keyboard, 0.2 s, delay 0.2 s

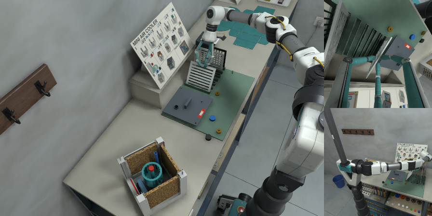R 167 1064 1174, -20 92 -34, -47 -39 -79, 18, tips 0 -15 199, 14 8 199, -13 8 199. Base. Camera 1217, -5 78 63, 100 7 0

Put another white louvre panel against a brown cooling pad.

-
